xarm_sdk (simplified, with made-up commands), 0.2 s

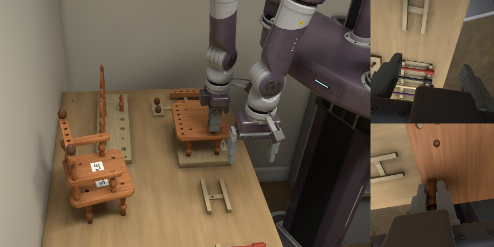R 325 -118 150, -1 0 -100, -41 -91 0, 16. L 362 83 204, 0 0 -100, -91 42 -1, 90. Base. Camera 970 667 925, -45 -65 -61, -84 53 6
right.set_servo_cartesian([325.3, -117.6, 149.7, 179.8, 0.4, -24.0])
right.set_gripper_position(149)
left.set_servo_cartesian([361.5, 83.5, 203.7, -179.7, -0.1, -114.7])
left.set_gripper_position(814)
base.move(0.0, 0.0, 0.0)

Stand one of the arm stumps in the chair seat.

right.set_servo_cartesian([325.0, -117.4, 149.9, 179.9, 0.4, -24.0])
right.set_gripper_position(293)
left.set_servo_cartesian([361.5, 83.4, 203.7, -179.7, 0.0, -114.7])
